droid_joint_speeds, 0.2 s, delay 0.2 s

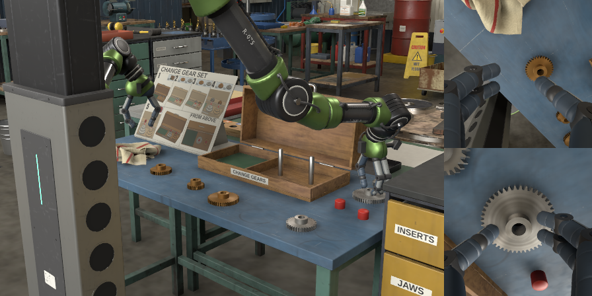R joints 18 29 54 39 -82 91, 633 -332 34, -1 -2 -100, -40 -92 2, 43, tips 0 -31 146, 12 30 147, -12 30 147. L joints 36 -11 126 40 -102 115, 369 345 156, 0 0 -100, 74 -68 0, 40, tips 0 29 146, 12 -28 146, -12 -28 146. Torso joints 681. Base. Camera -733 -1085 600, 69 67 -29, 69 -72 -1

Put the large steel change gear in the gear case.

[0.00, 0.01, -0.03, 0.00, 0.01, -0.01, 0.65, 0.000, 0.000, 0.000, 0.000, 0.000, 0.000, 0.000, 0.000, 0.000, 0.00, 0.00, 0.00, 0.00, 0.00, 0.00, 0.69, 0.000, 0.000, 0.000, 0.000, 0.000, 0.000, 0.000, 0.000, 0.000, 0.000, 0.000, 0.000, 0.00]
